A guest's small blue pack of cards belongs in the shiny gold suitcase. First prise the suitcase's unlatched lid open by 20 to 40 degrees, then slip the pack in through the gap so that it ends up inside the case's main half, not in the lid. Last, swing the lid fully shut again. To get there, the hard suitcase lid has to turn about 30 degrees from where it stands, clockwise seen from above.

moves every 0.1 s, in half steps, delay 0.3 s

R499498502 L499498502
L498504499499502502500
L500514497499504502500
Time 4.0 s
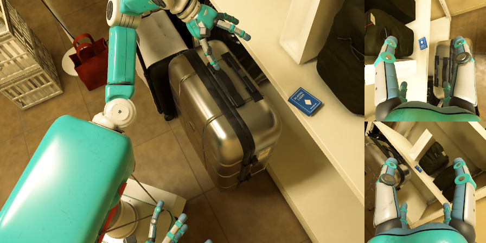C563 R480690273561507579579505438126t500427623i572500623m500572623r428500623e436739183 L511663385566573482462512408126t500573623i573500623m500427623r427500623e434671429

L502536491498510506500
R498496499 L505560488495518509500
L509580484492522512500
L508588481491524513500
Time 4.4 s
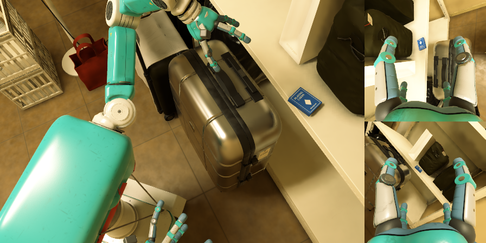C563 R480690273561507579579505438126t500427623i572500623m500572623r428500623e436739183 L512667384563574479458510410126t500573623i573500623m500427623r427500623e433672429

L508592481490526515500
L508592481490526515500
L510592479491524513500
L510594479491524513500
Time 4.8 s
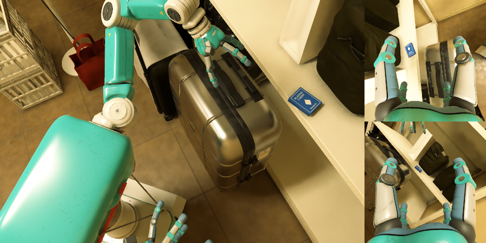C563 R480690273561507579579505438126t500427623i572500623m500572623r428500623e436739183 L514686380551578464442500418126t500573623i573500623m500427623r427500623e430675431

L510598479488524514500
R499498502 L509600477487526515500
L511600475488524514500
L511596478488522511500
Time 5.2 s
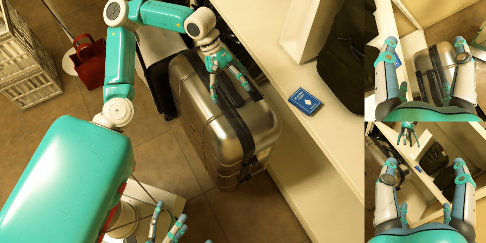C563 R480690273561507579579505438126t500427623i572500623m500572623r428500623e436739183 L516707375534579450429487431126t500573623i573500623m500427623r427500623e433677432

L508586481488520511500
L507576482489518509500
L506560487492512506500
L501544493497508503500
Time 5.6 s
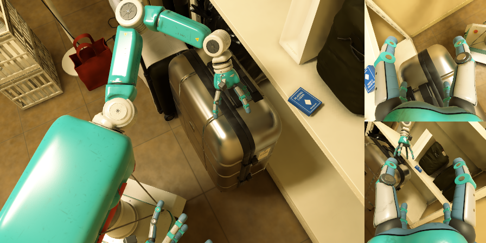C563 R480690273561507579579505438126t500427623i572500623m500572623r428500623e436739183 L517728369517577438420474446126t500573623i573500623m500427623r427500623e443680431

L500532497499504502500
L500524500
L500516500
L499512502
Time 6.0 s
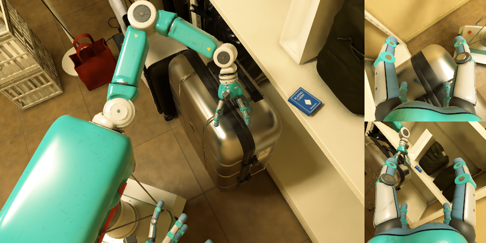C563 R480690273561507579579505438126t500427623i572500623m500572623r428500623e436739183 L518740367510575434418469453126t500573623i573500623m500427623r427500623e449681431

L500512500
Lr497500499
hold
L500510497r495500498
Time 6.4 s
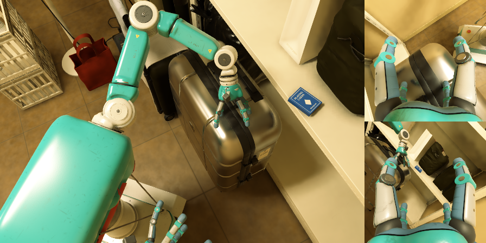C563 R479690273561507579579505438126t500427623i572500623m500572623r428500623e436739183 L518741368509576435418469452126t500573623i573500623m500427623r430500624e450681430

hold
L504510498r494500498
L509510502
L516510506r493500498
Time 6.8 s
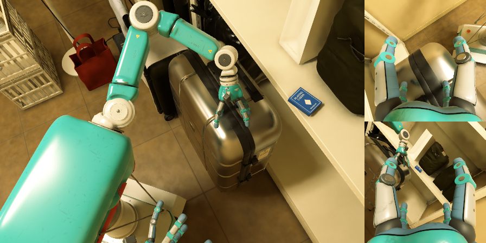C563 R479690273561507579579505438126t500427623i572500623m500572623r428500623e436739183 L518741368509576436418469452126t500573623i573500623m500427623r430500624e450682430

L523510509
L523510509r493500497
L518510507r492500497
L502510501r492500496
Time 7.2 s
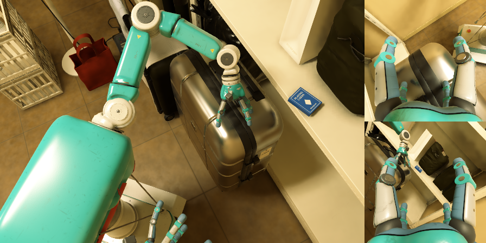C563 R479690273561507579579505438126t500427623i572500623m500572623r428500623e436739183 L521741369509576435419468452126t500573623i573500623m500427623r429500624e452682430

L485508495494506495500
L468508488494512495500
L452508483493516496500r491500496
L440506478493518496500
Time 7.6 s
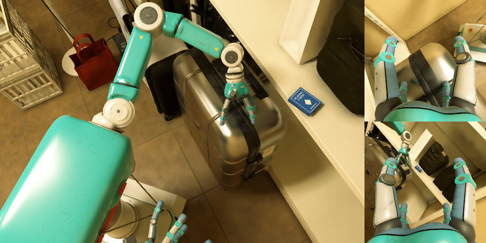C563 R480690273561507579579505438126t500427623i572500623m500572623r428500623e436739183 L522741370508576435417469453126t500573623i573500623m500427623r429500624e453682430

L436506480491520498500r490500496
L432506481491520498500r490500495e469502508
L431508483491520498500
L428506486491522498500
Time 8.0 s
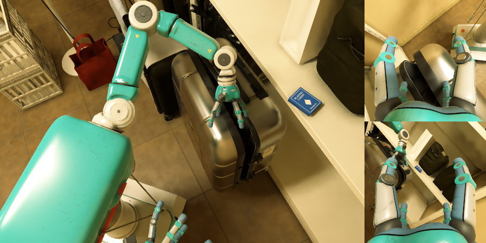C563 R480690273561507579579505438126t500427623i572500623m500572623r428500623e436739183 L511740366500574432412468465126t500573623i573500623m500427623r429500624e448681431

L428506489493522499500r490500495
L428506489493522499500r489500495
L428506492491522498500
L430506496491520498500r489500495
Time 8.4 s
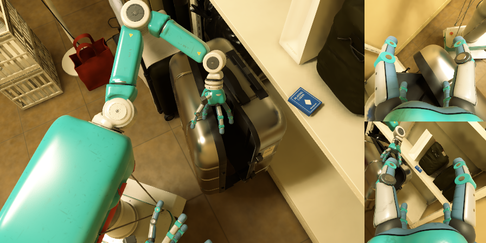C563 R480690273561507579579505438126t500427623i572500623m500572623r428500623e436739183 L496740362490572431408467479126t500573623i573500623m500427623r429500623e441681432

L432506497492520501500r488500495
L435506500492520501500
L442506500493518499500
L446506501493516499500
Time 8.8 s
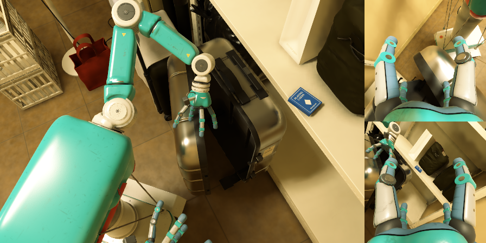C563 R480690273561507579579505438126t500427623i572500623m500572623r428500623e436739183 L482740361479570431406466494126t500573623i573500623m500427623r429500623e434679433

L451506503493516499500r487500494
L458506503493514499500e476506503
L463506503493510499500
L469506502493508499500r487500494
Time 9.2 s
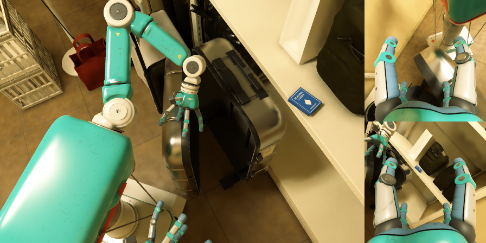C563 R480690273561507579579505438126t500427623i572500623m500572623r428500623e436739183 L470739362471568433407465505126t500573623i573500623m500427623r428500623e428679433

L473508504493508499500r487500494
L480508502493506499500r487500494
L486508501493506499500
L490508499
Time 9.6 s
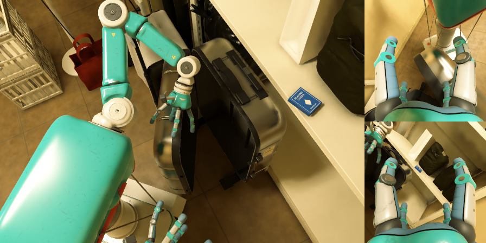C563 R480690273561507579579505438126t500427623i572500623m500572623r428500623e436739183 L464739362466567434407464512126t500573623i573500623m500427623r428500624e424679433

L494506500r486500493
L497504500
L497498500r485500492
L498486499
